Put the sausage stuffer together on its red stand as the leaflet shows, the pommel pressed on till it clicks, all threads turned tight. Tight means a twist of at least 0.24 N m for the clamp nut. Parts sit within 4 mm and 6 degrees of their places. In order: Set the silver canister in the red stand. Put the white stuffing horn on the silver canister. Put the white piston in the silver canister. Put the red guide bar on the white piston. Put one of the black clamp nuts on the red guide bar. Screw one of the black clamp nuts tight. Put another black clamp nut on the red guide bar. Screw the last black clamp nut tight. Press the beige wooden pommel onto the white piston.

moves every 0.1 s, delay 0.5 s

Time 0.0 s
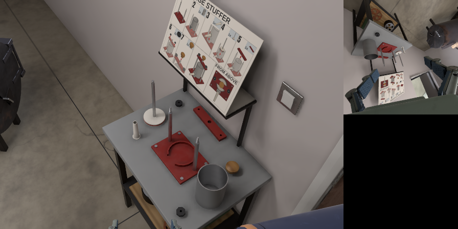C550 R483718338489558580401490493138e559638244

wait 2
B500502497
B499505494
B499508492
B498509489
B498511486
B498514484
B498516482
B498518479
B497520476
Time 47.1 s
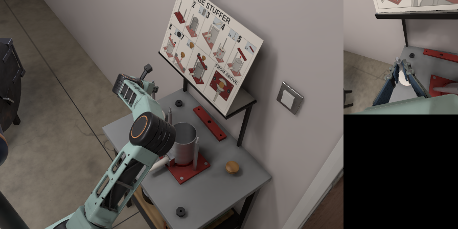C550 R476753498528570565592501461013e486672376

R495461462500501500500
R497463461500502500500
R499464460e484478456
R503466460500502499500e488484455
R509467459500503500500e495491454
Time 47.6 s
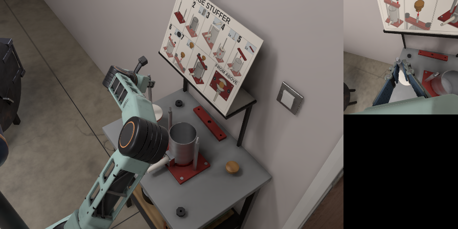C550 R473733482529570565591500459013e480656358

R516470460
R524473462500502500500
R534478468500503500500
R540484475500503500500
R546491487500502500500
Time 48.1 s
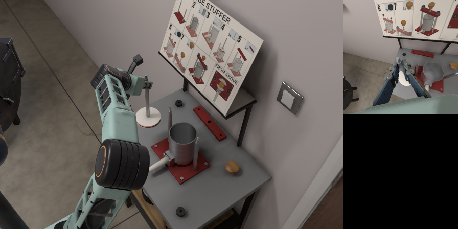C550 R474714461531570564590501456013e474646333

R548498496500502500500e514510492
R542506502501503500500e509506499
R531511504
R518514504
R510515502500501499500
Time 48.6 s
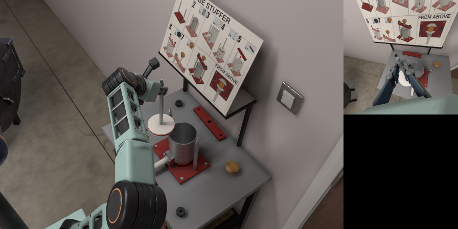C550 R492705446533570563588500453013e485652316

R502509501
R500502500
R500499499
hold
R499499500
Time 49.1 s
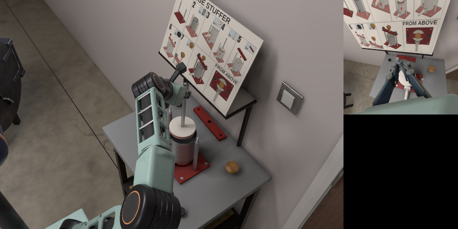C550 R507711448535570562587501450013e489655317

R499504500
R499509499501501500500
R500509499
R500508498
R500507499
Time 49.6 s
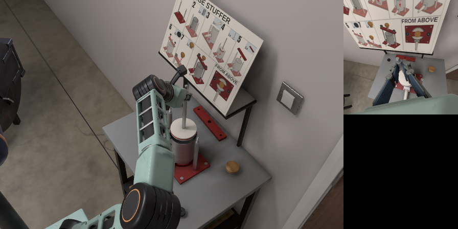C550 R507712449536570562587500450013e489655318

R499506499
R499503500
hold
hold
hold
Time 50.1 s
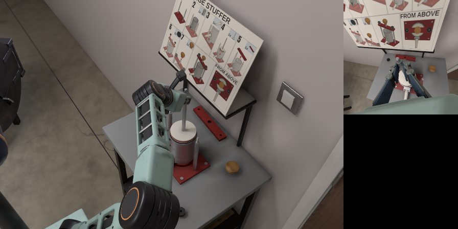C550 R507718448536569562586501449013e488655318

R499507499
R499517499
R500526500
R500532500
R499535499
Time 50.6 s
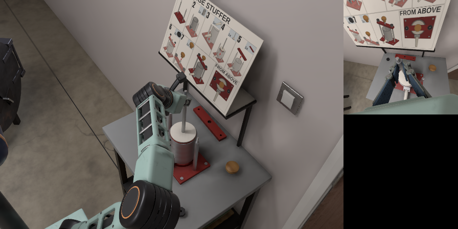C550 R507719448536570562586501449013e489655318

R499535499
R499535499
R499532499
R499525499
R500518499
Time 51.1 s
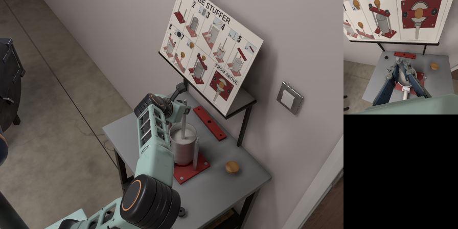C550 R507734449536569562586501449013e489655322

R500514499e510509504
R499511499
R499506499
hold
hold
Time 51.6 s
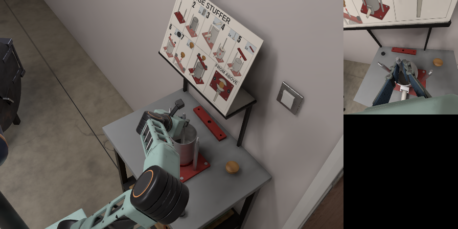C550 R507749449537569562586501449013e494659329

hold
R500500500499500500523
hold
hold
hold
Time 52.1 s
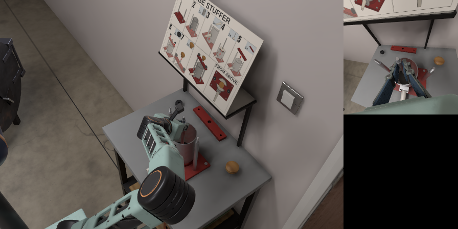C550 R507753448536569562586501449013e496661329

hold
hold
hold
hold
R496493493
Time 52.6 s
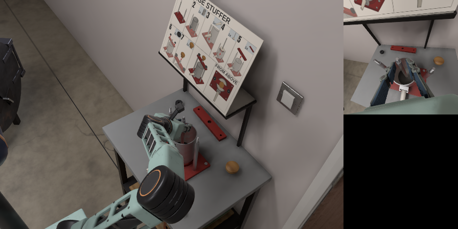C550 R507753448536570562586500449036e496660330

R493486487
R491485483501498500500e485488478
R491490482501495500503e489493474
R493498476501492500500e493497468
R494506470501490500505e498503462
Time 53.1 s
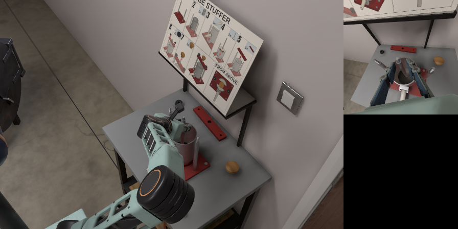C550 R507752447536570562586500449036e495659329

R499515463501489501500e503512454
R504521458501488500504e504518451
R512525458501488500500e501518453
R519525462501489500504e496512466
R529526467501490500500
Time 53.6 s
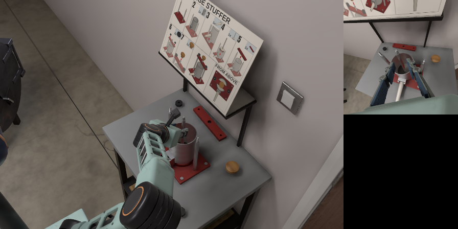C550 R502748435530569566591501458042e489656313

R536524474501491500504
R542523483500492500500
R545522492500493500503
R545521504500493500500
R541519515500493500500
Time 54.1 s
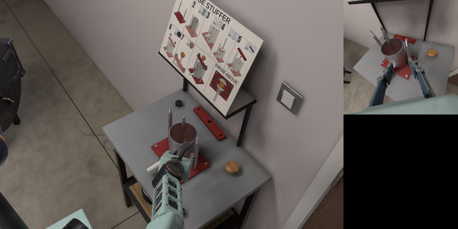C550 R511761414515566573598502479050e490664292

R534517527500493500500
R528515536500494499504
R521513544500494499500
R515512549501494499500
R510511552501494499500
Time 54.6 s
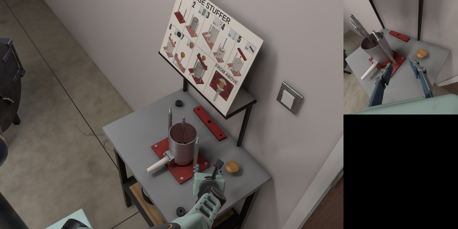C550 R534772413503565576600503494058e499666306

R506510552501494499500
R503510552501494499500
R502510552501493500500
R500511552501493500500
R498512550502493499503
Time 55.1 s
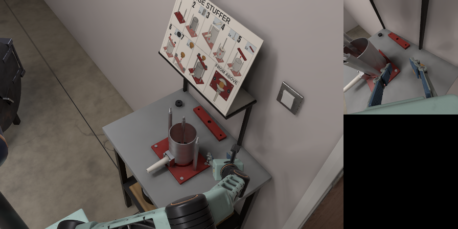C550 R545780437492564577600502508062e511678328

R497514548502492499500
R497515542501492499500
R496513532501493500500
R497510521502495500500
R499505511
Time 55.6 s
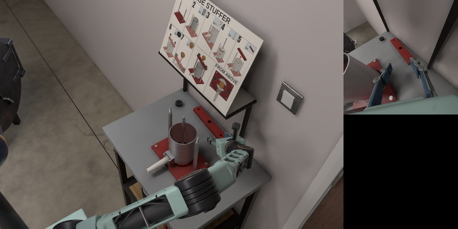C550 R545786465481563576597502523063e515694352

hold
hold
hold
R500505507
R500510514500499500497
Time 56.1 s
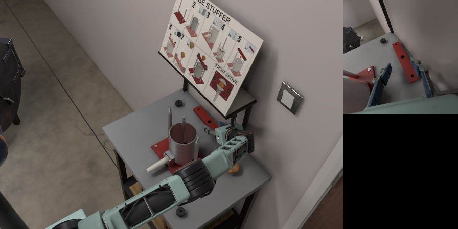C550 R543792480472561574594501535065e514709367

R499513519
R498513519500500499494
R498511516
R497510513500500500497
R497509510
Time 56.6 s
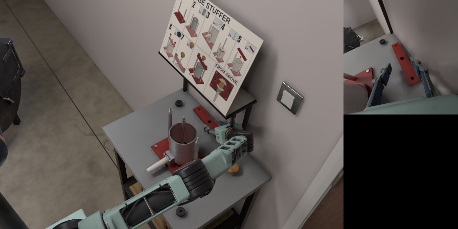C550 R543794483472561574594501535064e513713369

R496508509500500500491
R496505504
R495501499501501500488
R493500496
R493500495500500500500
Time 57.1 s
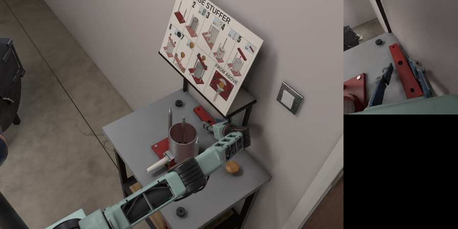C550 R541800491471561574593501536055e510723377

hold
hold
hold
R499500500500500500490
hold
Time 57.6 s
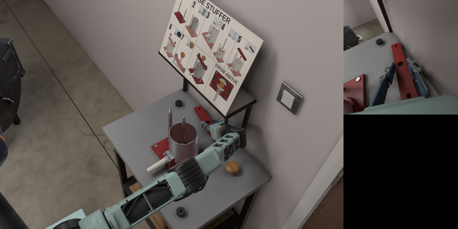C550 R538801491472561574594500535040e510720375

hold
R500500500
hold
hold
R500491497
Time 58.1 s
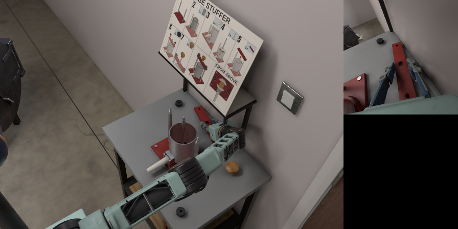C550 R538801490472561574594500535040e511719375

R501482493500499500500
R502475484e504474489
R502475474500499500500
R502474465
R503472460500498501500
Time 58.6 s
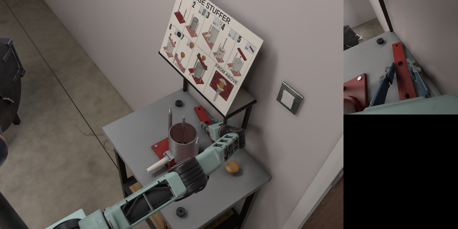C550 R538800490472561574594501535039e511718374

R502471457500497501500
R502471455
R502470455500498500500
R501469456
R501469458500497501500
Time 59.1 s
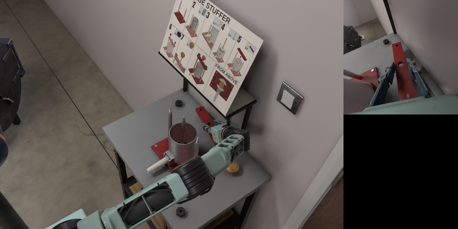C550 R539787475471561574593500536039e514701362

R501467458500497501500
R501464460500497500500
R499461462500497500500
R498459466500497500500
R496457470501497501500
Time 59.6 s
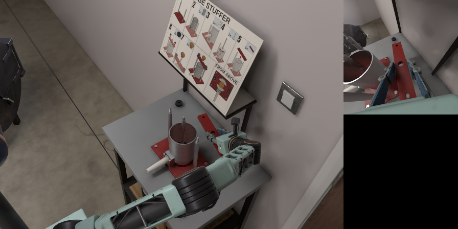C550 R540771452469562573592500539039e512684343

R493455477501496501500
R490454484500496501500
R485458494500496500500e480479500
R480464503500496500500
R474473514500496500500
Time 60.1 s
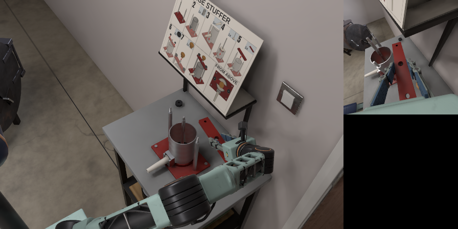C550 R540750432466561571590500543039e504669330

R470481521500496501500
R465490528501495501500
R464497531501495500500
R468503529501496500500
R474507524500497500500
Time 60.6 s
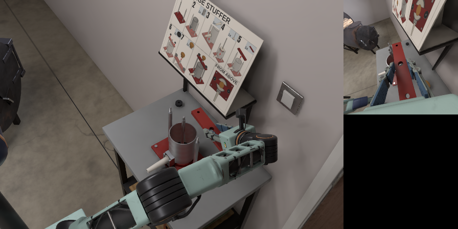C550 R531730430462562569587500549039e493658330

R483511516
R490511509501499500500
R495506503501499500500
hold
R500499500
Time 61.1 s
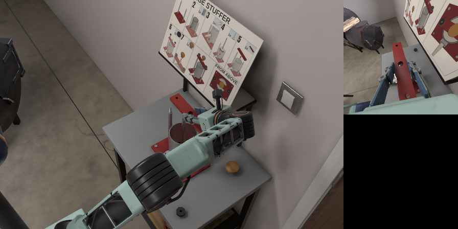C550 R513730445456561565583500556039e490657336

hold
R501500500
R501503500500500501500
R500507500
R500508500
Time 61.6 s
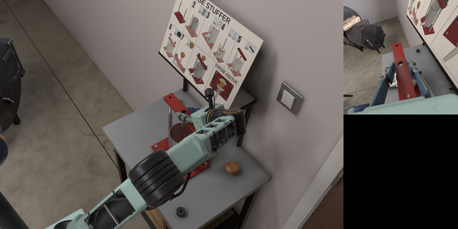C550 R510733448455561565582500557039e491657337

R500507499
R500507499
R500507499
R500504500
hold
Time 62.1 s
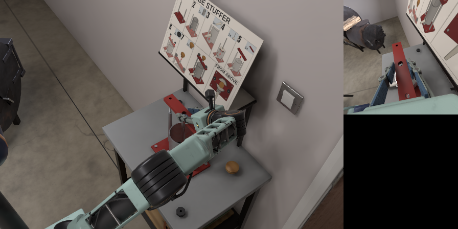C550 R510736448455561565582501557039e493659338

hold
R500499499
hold
R500500499501500500500
R500502499
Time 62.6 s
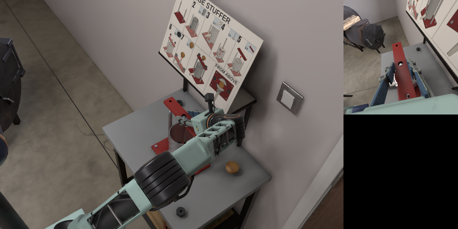C550 R510739448455561565582501557039e494660338

R500505499
R500507500
R500508500
R500508500
R500508499
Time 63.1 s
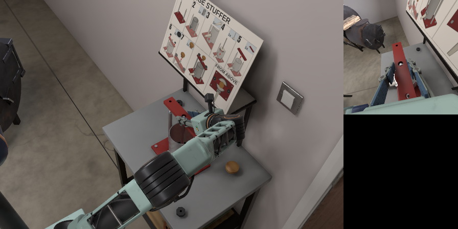C550 R510739447455561565582500557039e494660338

R500508499
hold
R500501500
hold
hold
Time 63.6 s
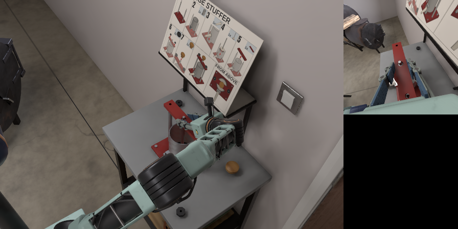C550 R510744448455561565582500557039e496662338

R500504499
R500510499
R500513500
R500512500
R500506500
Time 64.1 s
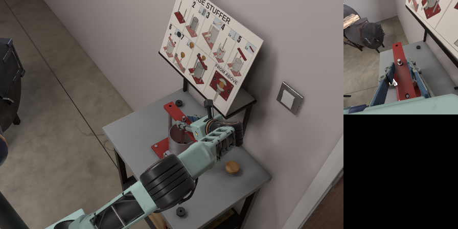C550 R510745448455561565582500557039e497662338

R500501499
hold
hold
R500501500500500500515
hold
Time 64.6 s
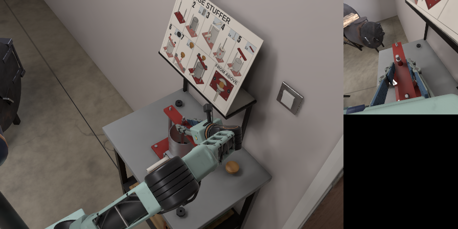C550 R510751448455561565582500557039e499665338

hold
hold
hold
hold
R502490497
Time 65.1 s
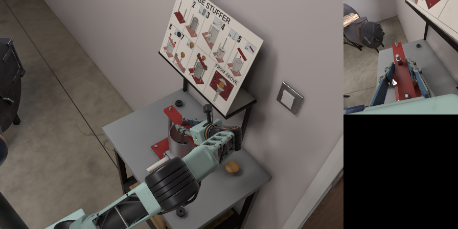C550 R510751447455561566582500557052e499665338

R504480493
R506476488499501500500
R507477484498503500500
R509481475497505499500
R509486464496506499500
